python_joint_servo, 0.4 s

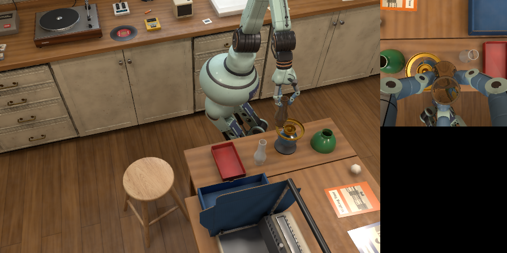R joints 54 -4 115 15 43 106, 276 -349 1100, 25 -26 -93, -95 -24 -19, 28, tips 0 -21 146, 20 12 146, -19 11 146. Torso joints 239. Base. Camera 459 -1423 2130, -34 57 -75, 88 48 -3
arm.servo_j([0.950, -0.071, 2.005, 0.255, 0.751, 1.855])
arm.gripper.move(0.028)
arm.move_thumb(0.000, -0.021, 0.146)
arm.move_index(0.020, 0.012, 0.146)
arm.move_middle(-0.019, 0.011, 0.146)
torso.move(0.239)
base.move(0.000, 0.000, 0.000)

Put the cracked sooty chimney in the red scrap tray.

arm.servo_j([1.162, 0.029, 1.932, 0.269, 0.777, 1.841])
arm.gripper.move(0.013)
arm.move_thumb(0.000, -0.009, 0.141)
arm.move_index(0.005, 0.003, 0.139)
arm.move_middle(-0.004, 0.003, 0.139)
